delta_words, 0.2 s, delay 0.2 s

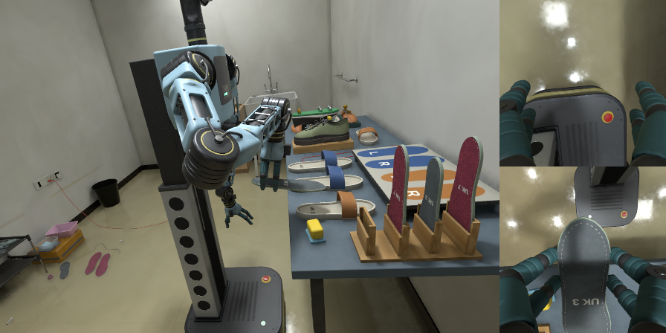R 15 351 745, -17 99 2, 16 1 99, 51, tips 19 -32 131, 19 35 131, -19 34 131, -19 -32 131. L -164 785 1214, 18 96 22, 97 -14 -18, 112, tips 19 66 131, 19 -66 131, -19 -66 131, -19 66 131. Base. Camera 1281, -5 37 93, 99 14 0

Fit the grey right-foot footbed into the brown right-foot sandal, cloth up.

R right 8 down 13 near 1 tipaway 0 close 15t500516496i500474494m500474493r500525494 L right 0 B500500500
